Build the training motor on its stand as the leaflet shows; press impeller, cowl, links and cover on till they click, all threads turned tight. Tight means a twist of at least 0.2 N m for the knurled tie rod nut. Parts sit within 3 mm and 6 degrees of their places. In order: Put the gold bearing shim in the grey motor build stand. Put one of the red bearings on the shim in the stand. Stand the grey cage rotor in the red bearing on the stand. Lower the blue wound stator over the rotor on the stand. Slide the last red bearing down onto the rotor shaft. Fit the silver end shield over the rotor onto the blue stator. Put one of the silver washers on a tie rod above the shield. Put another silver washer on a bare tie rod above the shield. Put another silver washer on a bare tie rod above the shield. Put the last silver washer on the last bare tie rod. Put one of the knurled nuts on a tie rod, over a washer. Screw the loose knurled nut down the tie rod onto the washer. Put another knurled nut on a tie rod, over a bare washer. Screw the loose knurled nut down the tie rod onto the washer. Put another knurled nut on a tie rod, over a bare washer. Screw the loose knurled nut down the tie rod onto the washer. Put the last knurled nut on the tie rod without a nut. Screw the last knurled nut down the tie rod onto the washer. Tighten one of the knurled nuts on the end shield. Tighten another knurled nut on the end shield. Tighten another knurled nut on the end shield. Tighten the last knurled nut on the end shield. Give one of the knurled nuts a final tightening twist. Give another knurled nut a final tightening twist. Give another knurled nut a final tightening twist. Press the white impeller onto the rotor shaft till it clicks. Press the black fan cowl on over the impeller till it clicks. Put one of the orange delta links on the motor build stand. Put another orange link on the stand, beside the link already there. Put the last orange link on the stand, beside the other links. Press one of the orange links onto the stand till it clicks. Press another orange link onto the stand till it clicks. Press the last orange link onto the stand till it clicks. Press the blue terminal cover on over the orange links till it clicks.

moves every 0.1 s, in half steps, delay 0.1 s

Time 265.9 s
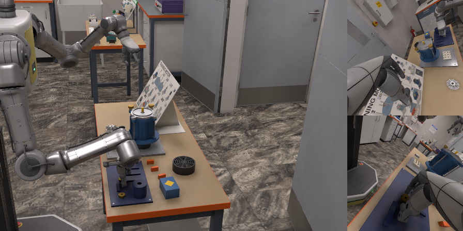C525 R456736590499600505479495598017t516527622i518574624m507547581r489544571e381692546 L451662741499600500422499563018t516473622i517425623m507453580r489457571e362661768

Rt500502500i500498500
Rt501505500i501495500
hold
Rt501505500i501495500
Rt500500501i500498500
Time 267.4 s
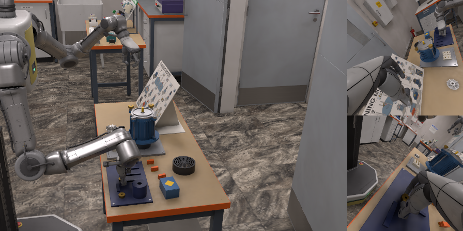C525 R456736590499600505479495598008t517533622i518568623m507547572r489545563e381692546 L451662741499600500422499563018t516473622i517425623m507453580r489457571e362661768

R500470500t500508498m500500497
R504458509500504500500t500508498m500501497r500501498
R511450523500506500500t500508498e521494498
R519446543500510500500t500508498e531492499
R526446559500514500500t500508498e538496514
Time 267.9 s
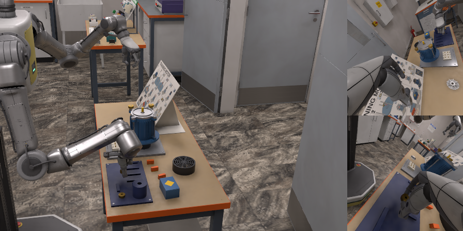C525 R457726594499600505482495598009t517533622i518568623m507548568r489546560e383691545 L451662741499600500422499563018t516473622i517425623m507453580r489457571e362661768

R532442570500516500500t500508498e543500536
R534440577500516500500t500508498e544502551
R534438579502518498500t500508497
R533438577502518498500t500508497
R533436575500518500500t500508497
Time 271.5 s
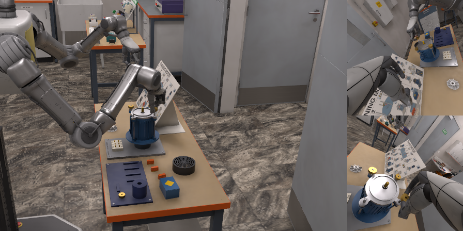C525 R486685655502600505530495595009t517533622i518568623m507548568r489546560e422679580 L451663741499600500422499563018t516473622i517425623m507453580r489457571e362661769

R498508500t499508498
R498510500t499508498
R497510497t499508498
R497510497t499508498
R498508498t498508498
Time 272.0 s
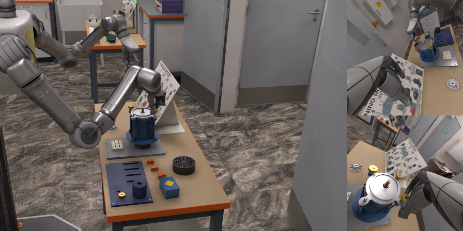C525 R486688656502600504530496595009t517533622i518568623m507548568r489546560e421679580 L451663741499600500422499563018t516473622i517425623m507453580r489457571e362661769

R498508498t498508497
R498510498t498508497
R498510498t498508497
R498506498t498508498
Rt498508498
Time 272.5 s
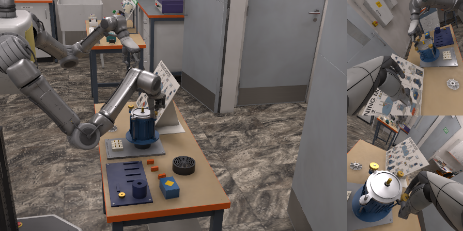C525 R486691656502600504530496595009t517533621i518568623m507548568r489546560e420680580 L451663741499600500422499563018t516473622i517425623m507453580r489457571e362661769

R498498498t498508498
Rt498508498
Rt498508498
Rt498508498
Rt498508498
Rt498508498
Rt499504499i501495499
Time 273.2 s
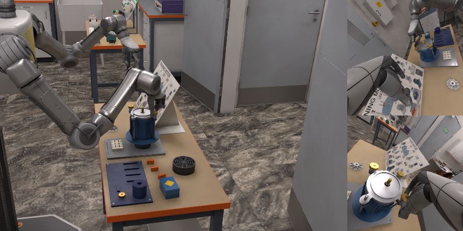C525 R486690656502600504530496595010t517533622i518569623m507548568r489546560e420680580 L451663741499600500422499563018t516473622i517425623m507453580r489457571e363661769

Rt500501500i500499500
Rt500499500i500501500
hold
Rt500499500i500501500
Rt500499500
Rt499496500i499504500
Ri499505500
Ri500503500m500499502r500499502
Ri500501500m500499506r500499506
R513500499498500502500t500499500m500500506r500499507
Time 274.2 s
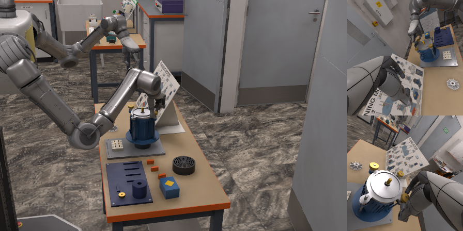C525 R486691656502600504530496595017t516528622i517574623m507548568r489546560e420680580 L451663741499600500422499563018t516473622i517425623m507453580r489457571e362661769

R546506506493500503500m500500507r500499506
R561510530493502503500m500500506r500499505e554454526
R544504569m500499505r500499504e554450536
R512498578e541458527
R480496547500500498500e518482504
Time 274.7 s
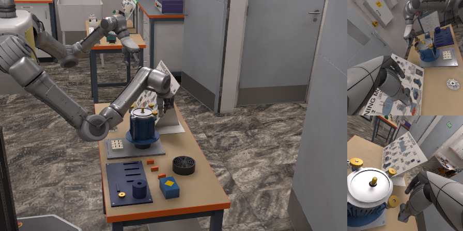C525 R496692663499600500531501595018t516527622i517574623m507547579r489544570e430672585 L451663741499600501422499563018t516473622i517425623m507453580r489457571e362661769

R469496503e497504485
R475498472
R485500458
R480502453t499492501
R474500451t498490502
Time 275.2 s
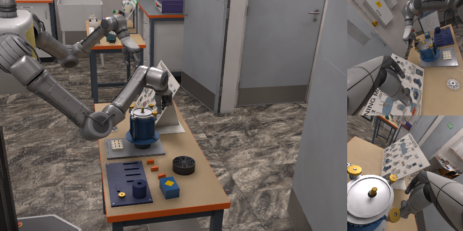C525 R493692665500600499530501595010t517534621i517574623m507547580r489544571e431671581 L451663742499600500422499563018t516473622i517425623m507453580r489457571e362661769

R471498455t499492501
R482500468t499492501
R521496488
R546498522t500502500
R541500568t501504499
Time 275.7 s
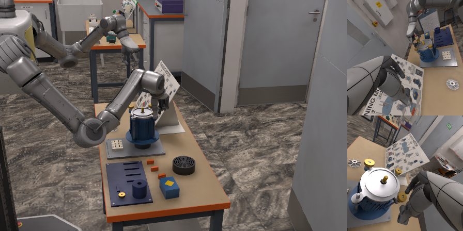C525 R491692656500600500530500595022t515522623i517574623m507547580r489544571e429673574 L450662741500600501422499563018t516473622i517425623m507453580r489457571e362661769

R512500578
R480498547
R466496505t500501500
R475496472
R485500458
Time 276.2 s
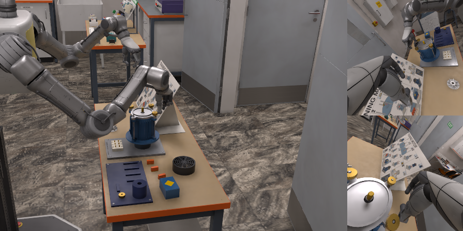C525 R494692669500600499531500595015t516529621i517574623m507547580r489544571e432670584 L451663742499600500422499563018t516473622i517425623m507453580r489457571e362661769

R480502451t498490502
R472500451t498488502
R471498455t499491501
R482500470
R523498489
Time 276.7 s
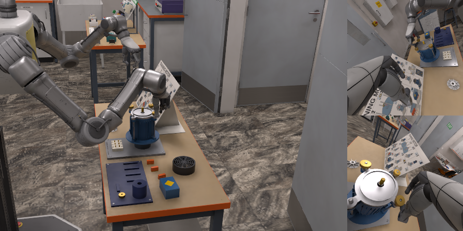C525 R490692658500600500530500595020t515524623i517574623m507547580r489544571e428673575 L451663741499600500422499563018t516473622i517425623m507453580r489457571e362661769

R548500523t501502500
R541500568t501504500
R512500578
R480496547
R467494503
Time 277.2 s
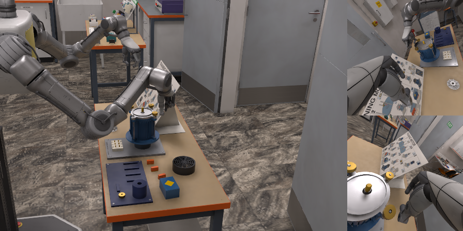C525 R497693667499600499531501595019t516526622i517574623m507547580r489544571e433668584 L451663741499600500422499563018t516473622i517425623m507453580r489457571e362661769

R475496472
R485500458e488514479
R480502453t499491501
R473500453t499491501
R470498457t499493500
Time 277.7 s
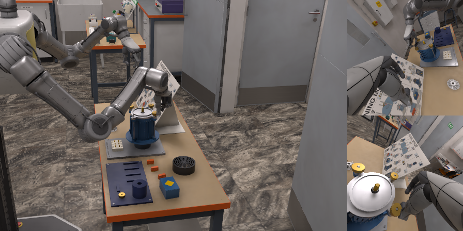C525 R492692663500600499530501595015t516530622i517574623m507547580r489544571e430672579 L451663741499600500422499563018t516473622i517425623m507453580r489457571e362661769

R482500468
R521498486t500498500
R546500522t500502500
R541500568t501503500
R514500579
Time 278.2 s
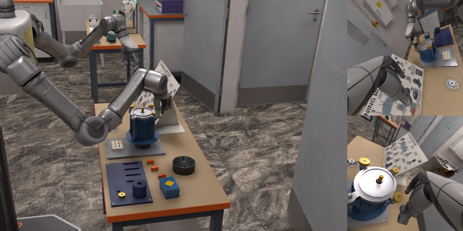C525 R494692658500600500531500595021t515523622i517574623m507547580r489544571e431671577 L450662741500600501422499563018t516473622i517425623m507453580r489457571e362661769

R481496549t500502500
R466496505
R475496472
R485500456
R480502451t499492501
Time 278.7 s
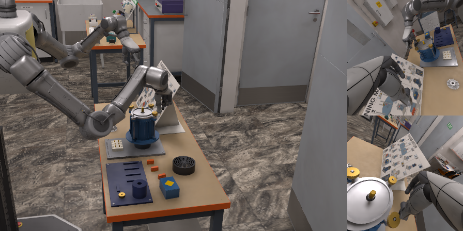C525 R493692668500600500530500595011t517533621i517574623m507547580r489544571e432670583 L451663742499600500422499563018t516473622i517425623m507453580r489457571e362661769

R476500452t499491501
R470498457t499493501
R482500470t499493501
R521498488
R546500522t500501500
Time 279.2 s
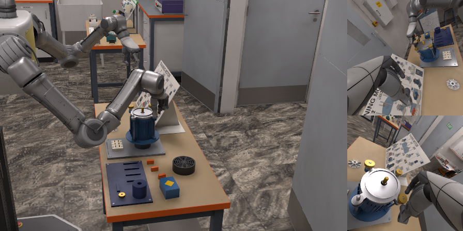C525 R489692656500600500530500595021t515524622i517574623m507547580r489544571e428674574 L451662741500600500422499563018t516473622i517425623m507453580r489457571e362661769

R541500568t501503499
R513500581t501504499
R482496547
R469494503t500501500
R475496472
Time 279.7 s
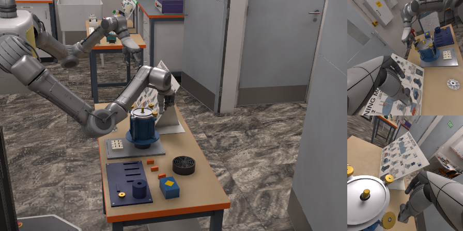C525 R495692669499600499531501595018t516526622i517574623m507547580r489544571e433669584 L451663742499600500422499563018t516473622i517425623m507453580r489457571e362661769

R485500458e487512477
R480502451t499492502e483516474
R474500451t499492502
R470500457t499493501
R482500470
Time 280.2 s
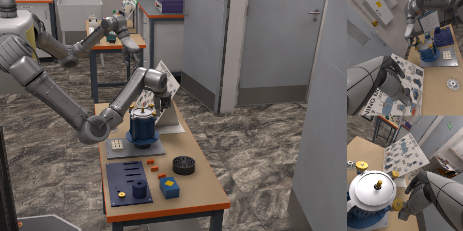C525 R492692660500600500530500595015t516529622i517574623m507547580r489544571e429672577 L451663741499600500422499563018t516473622i517425623m507453580r489457571e362661769

R523498489
R546500522t500501500
R539502568t501503499
R512500578
R482496547
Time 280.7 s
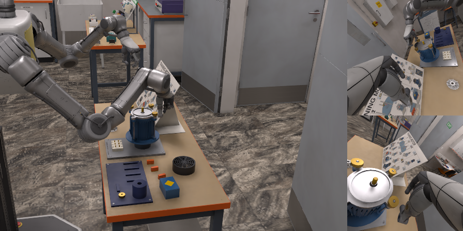C525 R496693663499600500531500595020t515525622i517574623m507547580r489544571e432670581 L451663741499600500422499563018t516473622i517425623m507453580r489457571e362661769

R468494505t500501500
R477496473
R485500456
R480502451t499493501
R475500454t499492502
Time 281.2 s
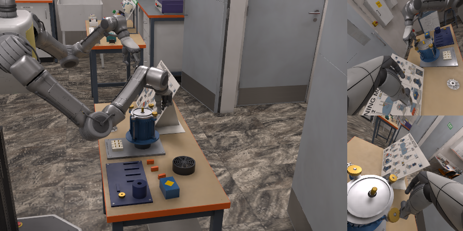C525 R493692665500600499530501595012t517533621i517574623m507547580r489544571e431671581 L451663741499600500422499563018t516473622i517425623m507453580r489457571e362661769

R470498457t499493501
R482500470t499493501
R521498488
R543500501t500501500
R530502502t501503500
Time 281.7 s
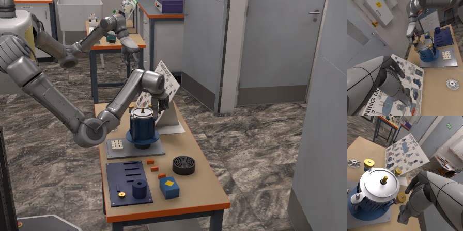C525 R491692656500600500530500595021t515523623i517574623m507547580r489544571e429673574 L450662741500600501422499563018t516473622i517425623m507453580r489457571e362661769

hold
hold
hold
R497496497
R500498502
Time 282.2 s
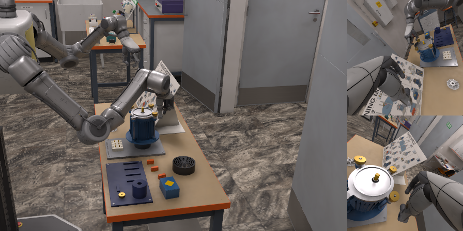C525 R495692657500600500531500595018t516526623i517574623m507547580r489544571e431671575 L451662741499600500422499563018t516473622i517425623m507453580r489457571e362661769

R506498540
R509498580502498500500
R491496568
R472496525
R472496486
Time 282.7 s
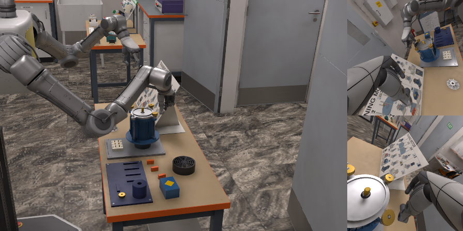C525 R496692669499600500530500595018t516526623i517574623m507547580r489544571e433668584 L451663742499600500422499563018t516473622i517425623m507453580r489457571e362661769

R484498462
R483502453e487514475
R478502450t499492501e482518471
R473500453500502500500t499492500
R472500459
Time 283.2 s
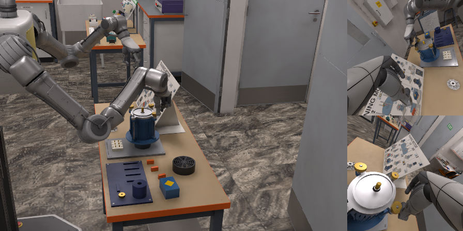C525 R492692661500600500529500596013t516531622i517574623m507547580r489544571e430672578 L451663741499600500422499563018t516473622i517425623m507453580r489457571e362661769

R499500477t499495500
R539498500t500499500
R548500545t500502500
R527500582t501503500
R496498567
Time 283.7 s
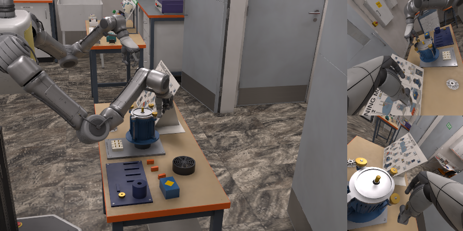C525 R495692660499600500530500595021t515524622i517574623m507547580r489544571e432670579 L450662741500600501422499563018t516473622i517425623m507453580r489457571e362661769

R470496526
R470494485t500501500
R482498461
R485502454t499495501
R480502453t499492501
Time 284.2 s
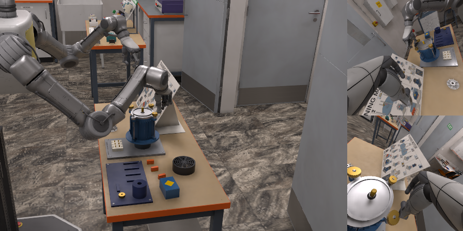C525 R493691666500600500529500596011t517533621i517574623m507547580r489544571e431670582 L451663741499600500422499563018t516473622i517425623m507453580r489457571e362661769

R473500455t499492501
R472500459
R499500477t499495501
R539498500t500499500
R546500545t501502500
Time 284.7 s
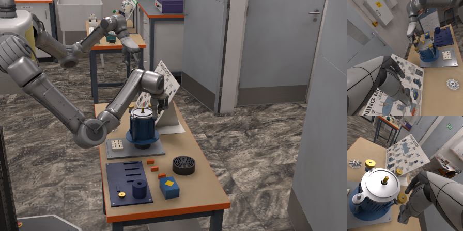C525 R490692656500600500530500595021t515524622i517574623m507547580r489544571e428673574 L450662741500600500422499563018t516473622i517425623m507453580r489457571e362661769

R527500582
R496498567t501503500
R470496526
R470494487t500501500e483518494
R481496463
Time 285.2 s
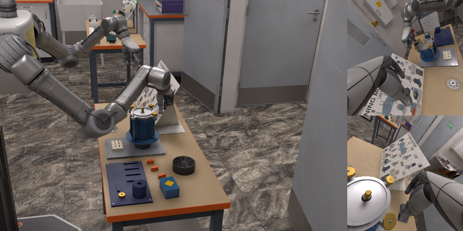C525 R494692669499600500530501595018t516526622i517574623m507547580r489544571e432669584 L451663742499600500422499563018t516473622i517425623m507453580r489457571e362661769

R485502454
R480504451t498489501
R472504449t498487502
R469506452t497485502
R494508472t497482503
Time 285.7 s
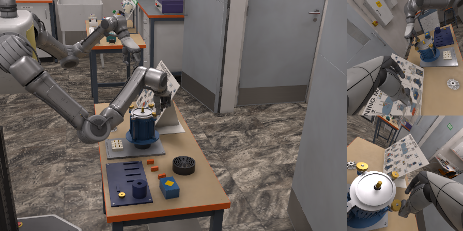C525 R492691660500600500529500596008t518537620i517574623m507547580r489544571e430672577 L451663742499600500422499563018t516473622i517425623m507453580r489457571e362661769

R528500494t498488501
R536496504t500501500
R520500502t501506499
Rt501507499
Rt501504500
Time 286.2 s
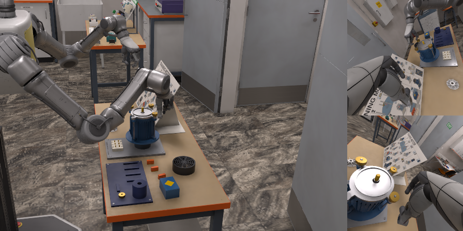C525 R495692657499600500530500595022t515523622i517574623m507547580r489544571e431671576 L451663741499600500422499563018t516473622i517425623m507453580r489457571e362661769

hold
hold
R496498499
hold
hold
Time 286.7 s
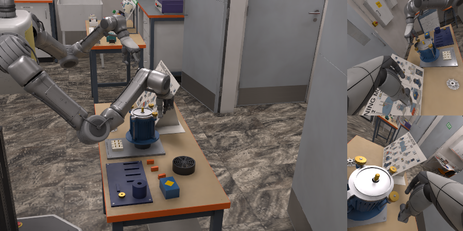C525 R495692657500600500530500595018t516527622i517574623m507547580r489544571e431671576 L451662741499600500422499563018t516473622i517425623m507453580r489457571e362661769

hold
hold
R495476493
R494456489500496500500
R488460471500490500500t500503499i500497499r500500499
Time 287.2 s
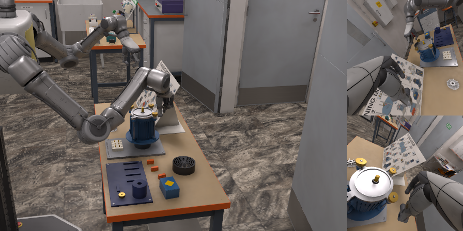C525 R495689656500600500530500595018t516527622i517574623m507547580r489544571e431670575 L451663741499600500422499563018t516473622i517425623m507453580r489457571e362661769

R478476448502482500500t500501500i500499500r500499500
R469494424502476500500
R465506406502470500500r500500501
R462518400502466500500e475506427
R460528399502464502500
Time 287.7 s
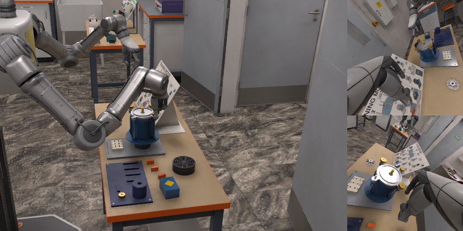C525 R488686639501600501509499600016t516528622i518573623m507547580r489543571e430670562 L451662741499600500422499563018t516473622i517425623m507453580r489457571e362661769

R460536401502464502500
R461542404500464502500
R463546404500464502500
R463546404502464502500
R461546406502464502500e468496450
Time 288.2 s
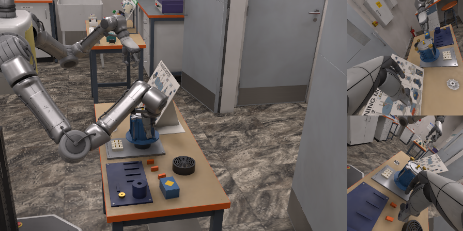C525 R478696614500600502476498597016t516528622i518573623m507547580r489543572e420670543 L451662741499600500422499563018t516473622i517425623m507453580r489457571e362661769

R463546406502464502500e471496455
R461548406500464502500
R461546406500464502500
R463546406500464502500e480474451
R463546406502464502500e485464446
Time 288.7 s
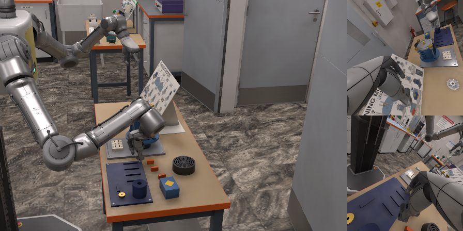C525 R468709590498600503446496584016t516528622i518573623m507547580r489543572e411669529 L451662741499600500422499563018t516473622i517425623m507453580r489457571e363661769

R463546406502466502500e489456445
R464544410500466502500e492458453
R467542423500470502500e492474472
R474542439500478502500
R485544464500488500500
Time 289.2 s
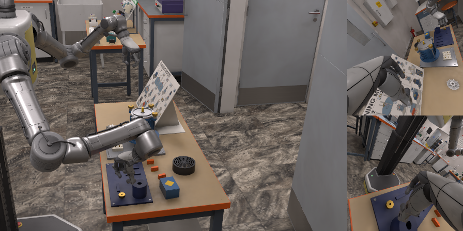C525 R460721567496600504424494564016t516528622i518573623m507547580r489543572e407659515 L451662741499600501422499563018t516473622i517425623m507453580r489457571e362661769

R493542486498494500500
R495526497
hold
hold
hold
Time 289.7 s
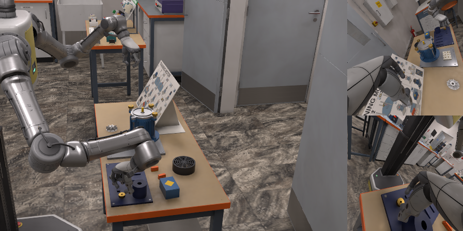C525 R458728563496600503421495561016t516528622i518573623m507547580r489543572e406661516 L451662741499600501422499563018t516473622i517425623m507453580r489457571e363661769

hold
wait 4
R500498502
hold
R500500502
hold
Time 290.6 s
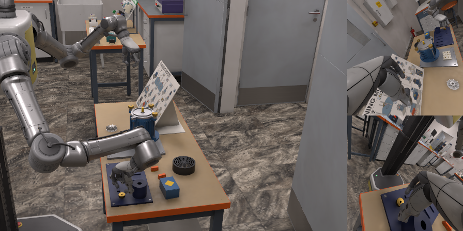C525 R458728563496600503421495561016t516528622i518573623m507547580r489543572e406661516 L451662741499600501422499563018t516473622i517425623m507453580r489457571e363661769

hold
R500514500
R500528500
R498534500
R498528500500498498500
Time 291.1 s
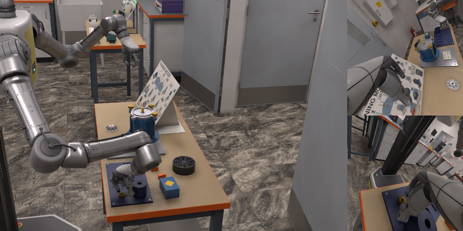C525 R459733564495600503421494561016t516528622i518573623m507547580r489543572e406662518 L451662741499600501422499563018t516473622i517425623m507453580r489457571e363661769

R498516500
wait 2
Rt500502500i500499500
Rt501505500i501496500
Rt501505500
Rt501505500i501495500
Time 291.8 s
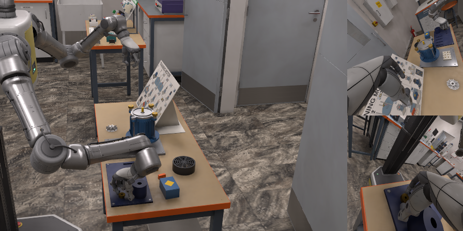C525 R459736564496600503421495560014t516529622i518572623m507547580r489543572e406664519 L451662741499600501422499563018t516473622i517425623m507453580r489457571e363661769

Rt501505500i500495500
Rt500503499i500498499r500500499
Rt500506498i500495497m500500498r500500497
Rt500508497i501492496m500500496r500500497
Rt500508498r500500497
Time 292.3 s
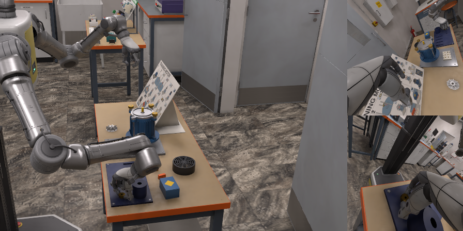C525 R459736564496600503421495560009t517533622i518569623m507547579r489543570e406664519 L451662741499600501422499563018t516473622i517425623m507453580r489457571e363661769

Rt500509497i501492497m500500497r500500497
Rt500508497m500500497r500500497
Rt500508497m500500497r500500497
Rt500508498m500500497r500501497
R498496500t500508498m500500497r500501497
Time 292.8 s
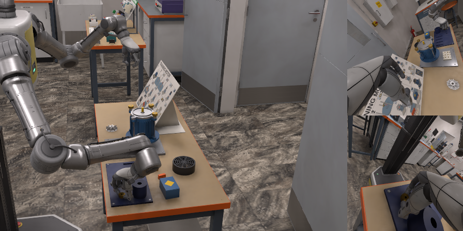C525 R459736564496600503421495560008t517534621i518569623m507547573r489544565e406664519 L451662741499600501422499563018t516473622i517425623m507453580r489457571e363661769

R498484500t500508498m500500497r500501497
R498470502t500508498m500501497
R492456509500502500500t500508498r500501498
R482444517t500508498m500501498
R469436530500504500500t500508498m500501499r500502499
